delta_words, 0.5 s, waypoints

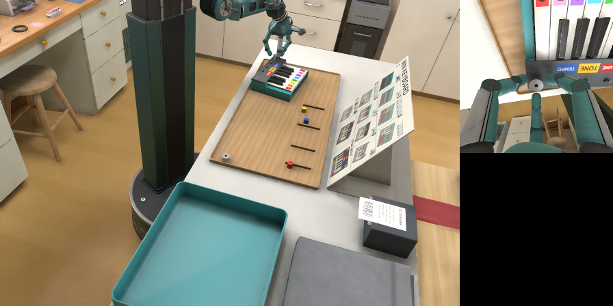R 243 718 1473, 0 100 0, -86 0 -51, 36, tips 0 -26 153, 23 13 153, -23 13 153. Base. Camera 1575, 5 65 76, 100 -7 0

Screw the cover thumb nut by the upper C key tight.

R right 0 cw 1 close 31t500525490i472484486m528484487 B500500500
